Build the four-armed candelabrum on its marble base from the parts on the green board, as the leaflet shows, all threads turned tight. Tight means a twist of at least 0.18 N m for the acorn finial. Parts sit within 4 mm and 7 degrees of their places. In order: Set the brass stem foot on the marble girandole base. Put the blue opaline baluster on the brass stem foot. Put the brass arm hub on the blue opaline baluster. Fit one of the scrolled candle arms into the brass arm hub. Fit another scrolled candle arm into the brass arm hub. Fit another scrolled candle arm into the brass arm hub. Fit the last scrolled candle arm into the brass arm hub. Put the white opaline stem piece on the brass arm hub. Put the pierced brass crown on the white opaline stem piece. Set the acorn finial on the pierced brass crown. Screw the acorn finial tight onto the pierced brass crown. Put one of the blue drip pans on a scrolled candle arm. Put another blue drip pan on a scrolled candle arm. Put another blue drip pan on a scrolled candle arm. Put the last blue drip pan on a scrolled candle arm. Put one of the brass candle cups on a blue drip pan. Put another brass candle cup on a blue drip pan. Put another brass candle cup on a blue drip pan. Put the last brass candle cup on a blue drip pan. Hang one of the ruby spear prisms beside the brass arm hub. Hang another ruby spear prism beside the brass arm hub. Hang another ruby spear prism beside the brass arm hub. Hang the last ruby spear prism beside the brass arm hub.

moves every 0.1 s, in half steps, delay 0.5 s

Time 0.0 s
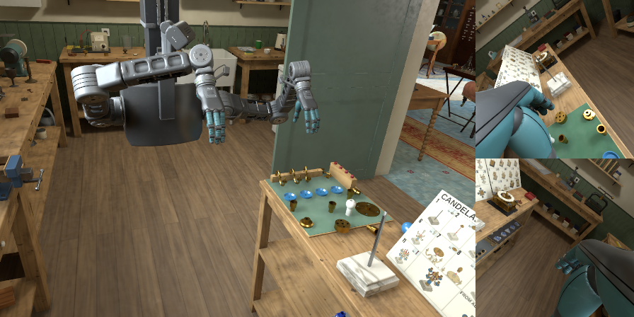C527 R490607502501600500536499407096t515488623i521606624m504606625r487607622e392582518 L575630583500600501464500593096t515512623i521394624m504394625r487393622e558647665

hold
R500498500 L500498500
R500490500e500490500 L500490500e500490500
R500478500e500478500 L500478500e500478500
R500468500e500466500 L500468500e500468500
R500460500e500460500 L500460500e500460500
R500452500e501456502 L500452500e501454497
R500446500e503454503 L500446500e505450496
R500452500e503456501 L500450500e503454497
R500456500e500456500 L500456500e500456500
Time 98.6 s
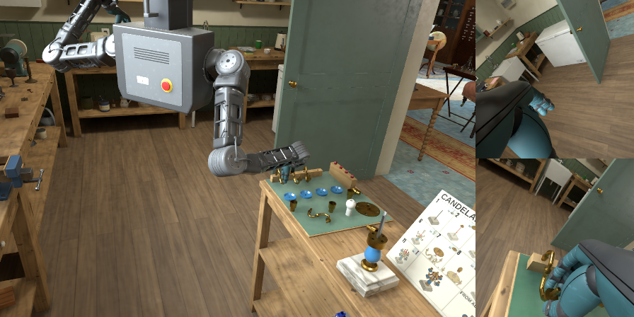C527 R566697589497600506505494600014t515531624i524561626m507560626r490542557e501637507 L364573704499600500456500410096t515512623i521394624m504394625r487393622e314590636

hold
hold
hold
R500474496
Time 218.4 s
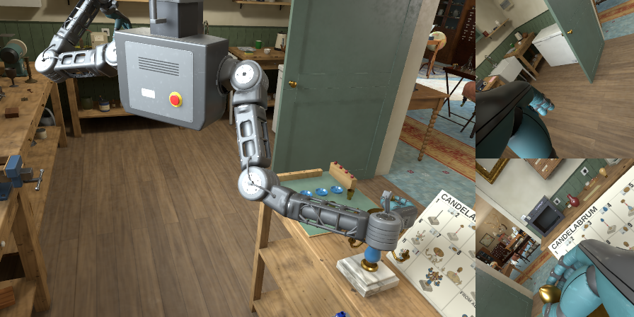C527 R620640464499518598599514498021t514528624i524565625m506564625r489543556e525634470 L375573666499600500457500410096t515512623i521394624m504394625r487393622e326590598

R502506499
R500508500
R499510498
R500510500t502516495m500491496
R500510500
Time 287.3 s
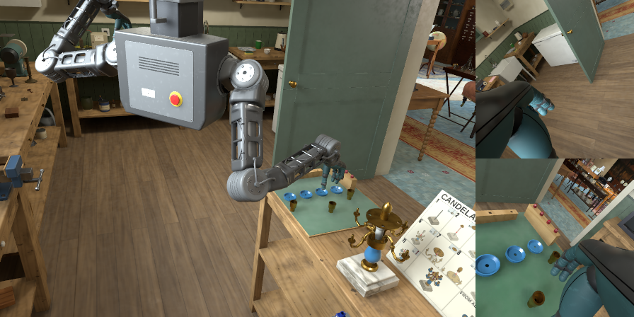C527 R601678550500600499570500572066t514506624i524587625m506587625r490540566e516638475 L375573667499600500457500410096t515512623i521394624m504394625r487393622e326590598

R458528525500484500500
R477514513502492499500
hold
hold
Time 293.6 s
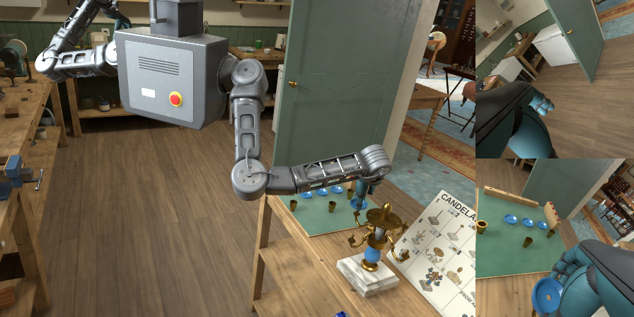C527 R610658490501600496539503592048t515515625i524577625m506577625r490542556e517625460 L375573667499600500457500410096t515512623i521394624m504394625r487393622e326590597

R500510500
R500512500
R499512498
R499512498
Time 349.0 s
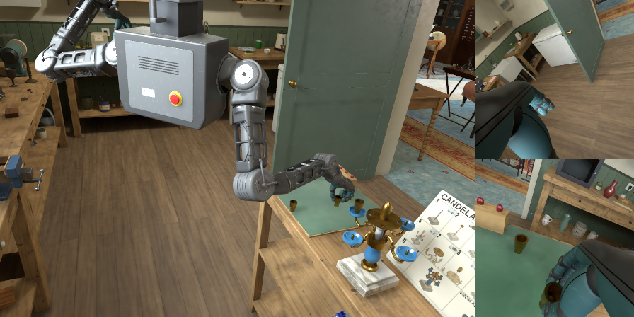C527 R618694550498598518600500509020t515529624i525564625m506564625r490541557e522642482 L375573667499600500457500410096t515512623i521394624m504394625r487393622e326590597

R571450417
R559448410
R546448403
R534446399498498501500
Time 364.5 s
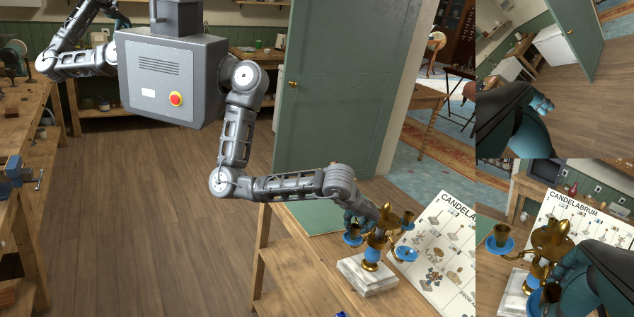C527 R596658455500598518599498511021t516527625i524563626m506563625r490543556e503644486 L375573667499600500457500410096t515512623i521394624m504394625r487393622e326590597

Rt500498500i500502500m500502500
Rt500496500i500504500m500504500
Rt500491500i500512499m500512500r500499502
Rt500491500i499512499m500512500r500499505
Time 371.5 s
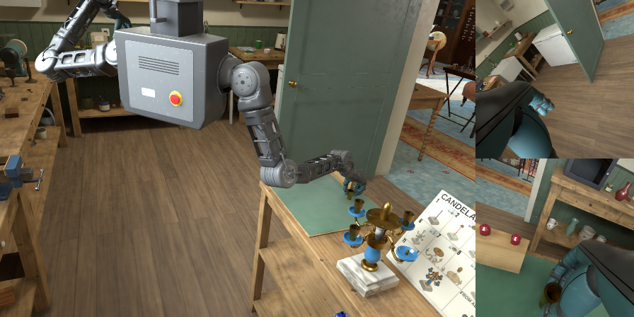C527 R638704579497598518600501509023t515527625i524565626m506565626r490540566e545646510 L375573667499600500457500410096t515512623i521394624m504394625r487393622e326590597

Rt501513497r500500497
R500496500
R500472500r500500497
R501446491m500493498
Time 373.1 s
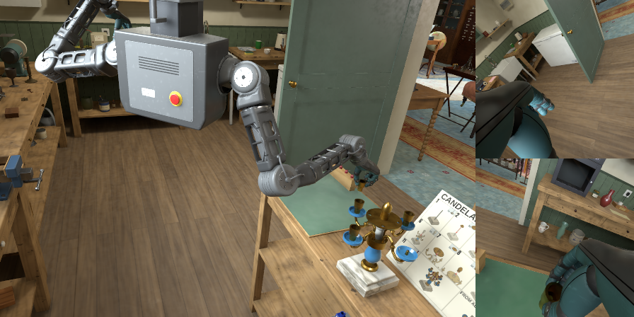C527 R636675551498598518600500509020t515529625i524563626m506564626r490542556e541640486 L375573666499600500457500410096t515512623i521394624m504394625r487393622e326590597

R496424401
R496426401
R496426401501500502500
R496426401
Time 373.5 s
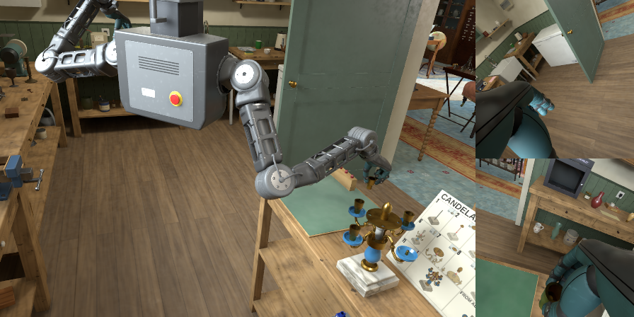C527 R635660530497598519599501510020t515529625i524563626m506564626r490543556e536634474 L375573667499600500457500410096t515512623i521394624m504394625r487393622e326590597

R496432396
R495444393500498500500
R494468386e488474475
R495494382
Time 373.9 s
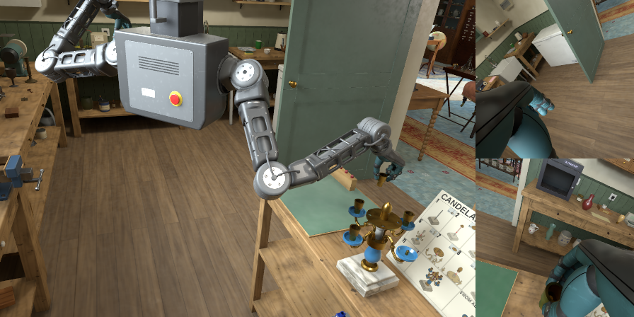C527 R634644510497598519599501511020t515529625i524563626m506564626r490543556e533629467 L375573666499600500457500410096t515512623i521394624m504394625r487393622e326590597

R492526381
R492548387
R494560391
R495564393
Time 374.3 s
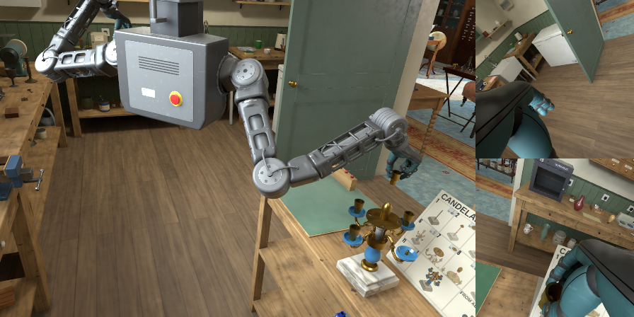C527 R633630488497598520599501512020t515529625i524563626m506564626r490543556e532624462 L375573667499600500457500410096t515512623i521394624m504394625r487393622e326590597

R494564402500498500500
R493564415
R498558445
R498548473
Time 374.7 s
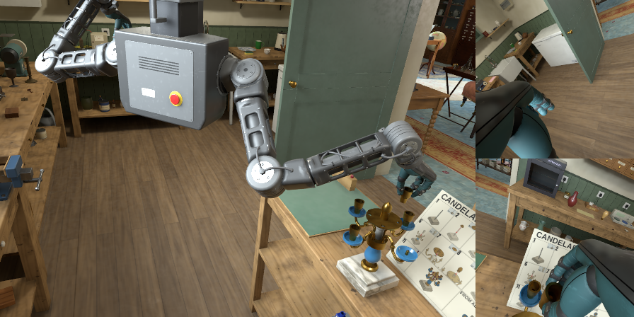C527 R632633464497598520599501512020t515529625i524563626m506564626r490543556e528621459 L375573667499600500457500410096t515512623i521394624m504394625r487393622e326590597

R500528494
R499510498
hold
hold
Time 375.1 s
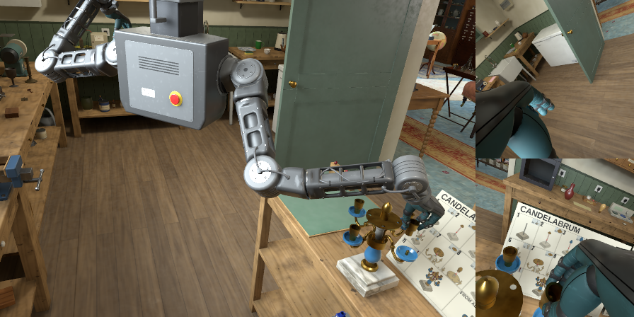C527 R630647444496598521599501513020t515529625i524563626m506564626r490543556e528621458 L375573666499600500457500410096t515512623i521394624m504394625r487393622e326590597

hold
hold
R501500502496500501500
R502502506494500500500
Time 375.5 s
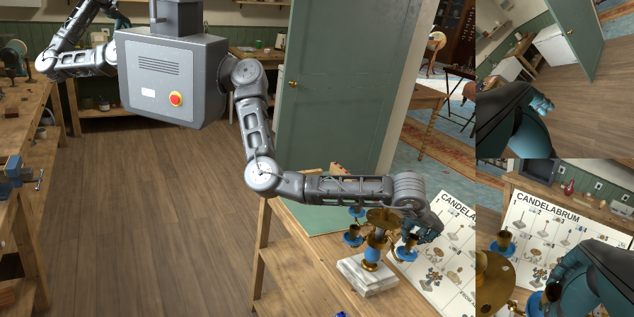C527 R630653440496598520599501513020t515529625i524563626m506564626r490543556e528622459 L375573667499600500457500410096t515512623i521394624m504394625r487393622e326590597

R502502506491500499500
R502500506
R503500501496500500500
R503500501
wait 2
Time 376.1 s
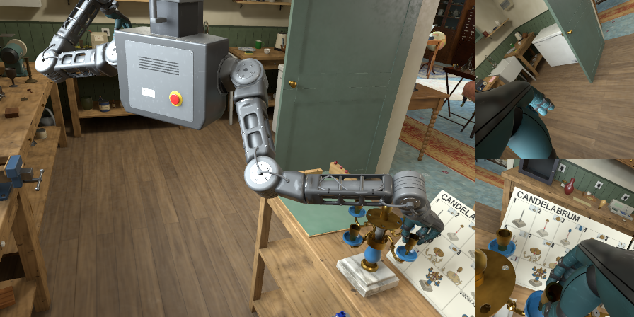C527 R630653441496598518599502513020t515529625i524563626m506564626r490543556e527622459 L375573667499600500457500410096t515512623i521394624m504394625r487393622e326590597

Rt501516495m500492496
R500500500
R498504501502500499500
R498506501
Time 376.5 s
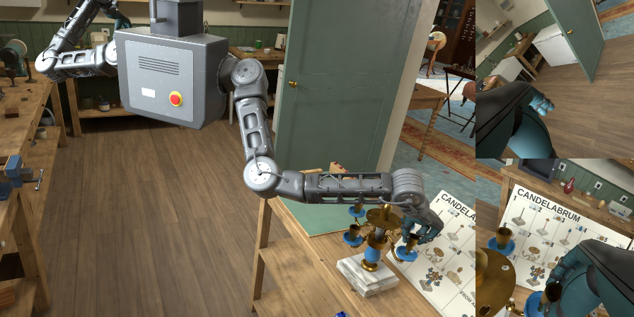C527 R631654441496599514599502513020t515529625i524563626m506564626r490543556e527622459 L375573667499600500457500410096t515512623i521394624m504394625r487393622e326590597

R498508501
R500508500
R500510500
R500510500
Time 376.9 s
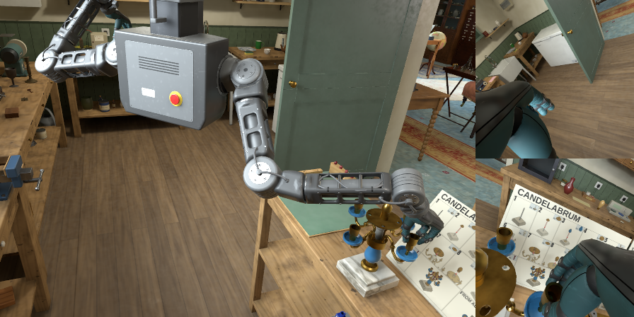C527 R631654441496599514599502513020t515529624i524563626m506564625r490543556e527622459 L375573667499600500457500410096t515512623i521394624m504394625r487393622e326590597

R500510500
R500510500
R500510500
R500510500
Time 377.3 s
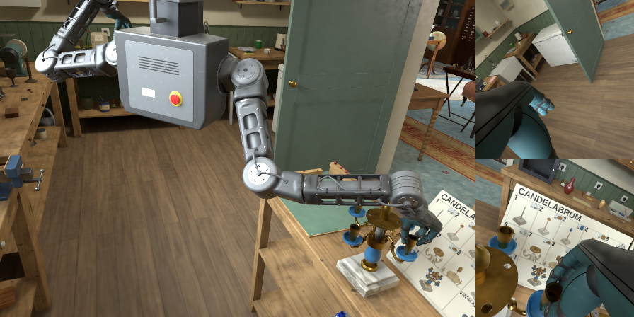C527 R630655441497599515599501513020t515529624i524563626m506564625r490543556e526623460 L375573667499600500457500410096t515512623i521394624m504394625r487393622e326590597

R500508500
hold
R500502500
hold
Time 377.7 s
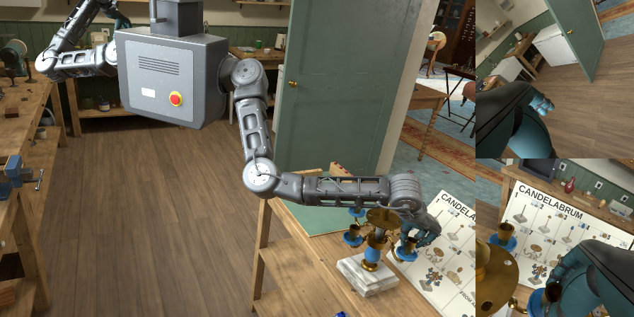C527 R630657441497599515599501513020t515529624i524563626m506564625r490543556e526623460 L375573667499600500457500410096t515512623i521394624m504394625r487393622e326590597

hold
Rt501512497i499493498m500494498
Rt500504499i500498499m500498499
Rt500499500i500501500m500501500
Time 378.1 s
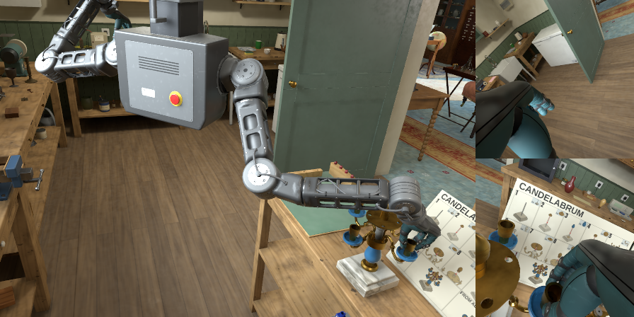C527 R630659441497599515599501513020t515529624i524563626m506564625r490543556e526624460 L375573667499600500457500410096t515512623i521394624m504394625r487393622e326590597

Rt500497500i500503500m500503500
Rt500495500i500505500m500505500
Rt501489500i500513500m500512500r500498504
Rt501492500i500510500m500509500r500497506
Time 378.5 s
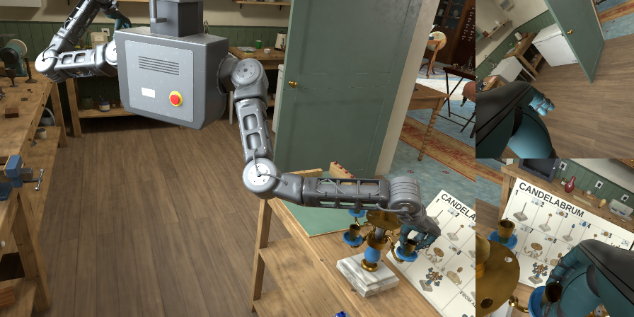C527 R630659441497599515599501513020t515529624i524563626m506564625r490543556e526624460 L375573666499600500457500410096t515512623i521394624m504394625r487393622e326590597

Rm500505500r500498508
Rt500499500
Rr500500504
hold
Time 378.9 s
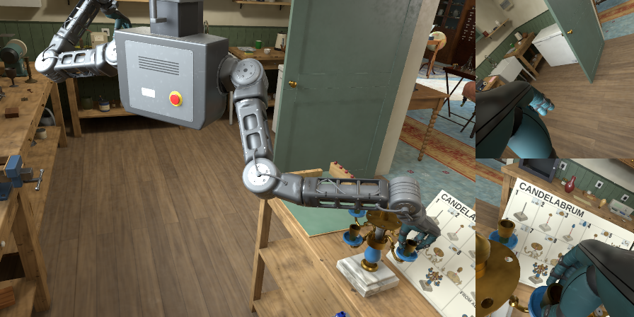C527 R630659441497599515599501513029t514524625i524567626m506569625r490543556e526624460 L375573667499600500457500410096t515512623i521394624m504394625r487393622e326590597

hold
R500498500
R500486500
R500472500
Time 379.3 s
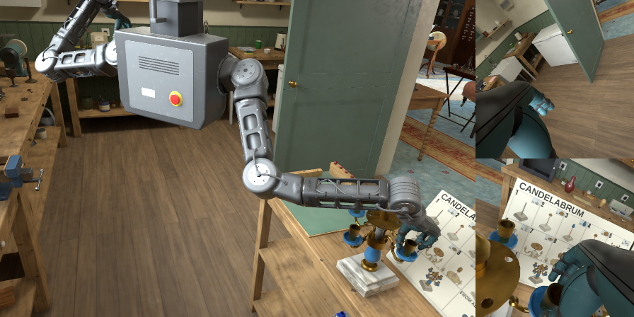C527 R630659441497599515599501513044t515517625i524576626m506576625r490540564e526624460 L375573667499600500457500410096t515512623i521394624m504394625r487393622e326590597

R500458500
R500454500
R500468500
hold
hold
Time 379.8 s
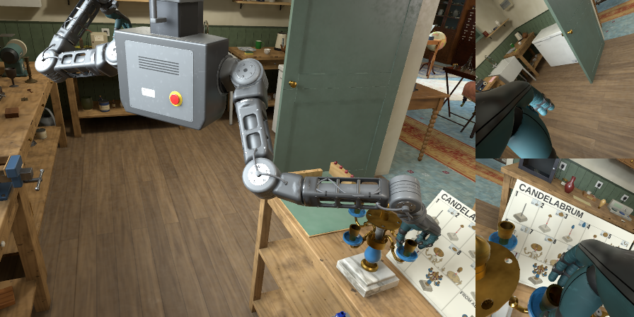C527 R630657441497599515599501513044t515517625i524576626m506576625r490540566e526624460 L375573667499600500457500410096t515512623i521394624m504394625r487393622e326590597

hold
R509494524t500506500i500494500m501495500
R520490552498498501500m501490500
R530484583t500505500i500494500m500495500
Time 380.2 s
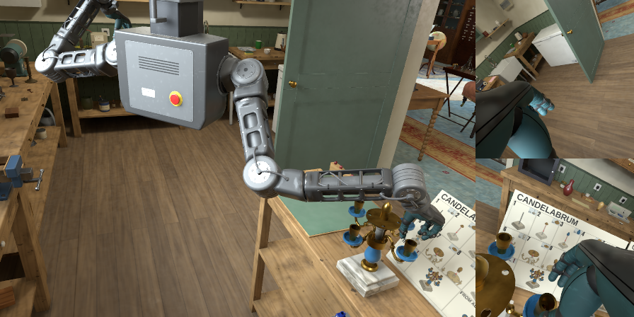C527 R630650441497599515599501513044t515517625i524576626m506576625r490540566e527621458 L375573666499600500457500410096t515512623i521394624m504394625r487393622e326590597

R534480598497496499500t500505500i500495500m500495500
R538478608497496499500t500501500i500499500m500499500
R539478611497496499500t500505498i499497499m500497499
R542478613497496499500t500501500i500499500m499500500
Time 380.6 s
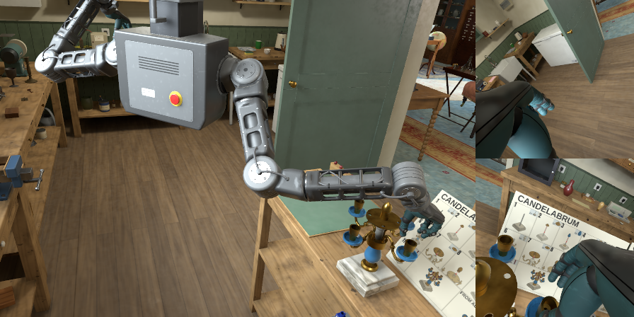C527 R631649444497599515599501513038t515520625i524573626m506573625r490540566e527621458 L375573666499600500457500410096t515512623i521394624m504394625r487393622e326590597

R540478613497496499500t500505499i500496499m500498499
R540478613497496499500t500509498i500495499m500496499r500500497
R539476611498496501500t501513496i499493498m500494498
R539478611498496501500t500497501i500503501m500502501r500500501
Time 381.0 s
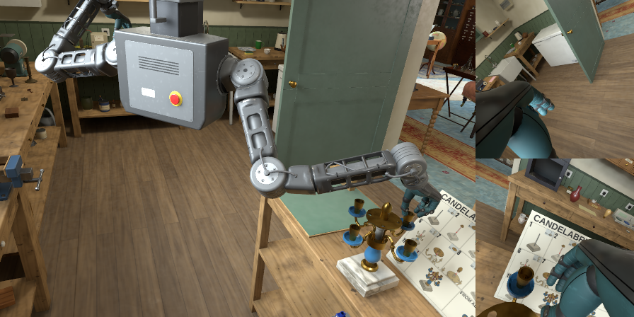C527 R639645464496599513599502516028t515525625i524568626m506567625r490540566e531623461 L375573667499600500457500410096t515512623i521394624m504394625r487393622e326590597

R538480614497496499500
R532490616497496499500e556484523
R526500616497496499500e552484523
R515518615497496499500
